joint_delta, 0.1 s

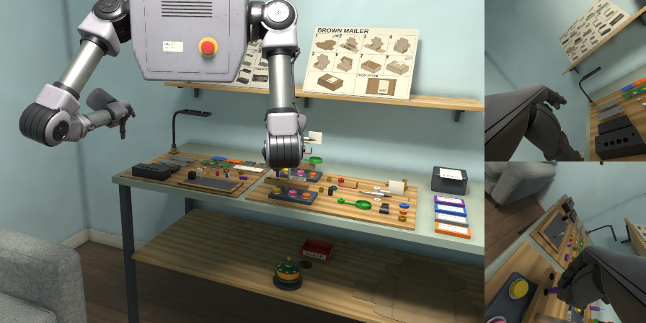R joints -30 4 130 22 -62 -68, 317 -250 894, 34 -26 -91, 52 85 -5, 3, tips 14 37 124, 21 53 125, 5 58 125, -12 43 56, -28 41 51. L joints -44 21 136 -17 -27 34, 338 309 1030, 50 0 -86, -86 0 -50, 96, tips 15 12 123, 26 -105 124, 5 -106 125, -16 -106 122, -40 -102 103. Torso joints 651. Base. Camera -1147 -195 1377, 95 5 -30, 6 -100 2

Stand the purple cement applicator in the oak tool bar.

R493521499516509503497t501510497i500495498m500495498r500500500l500500500 L500500500498500501500t500500500m500500500l500500500
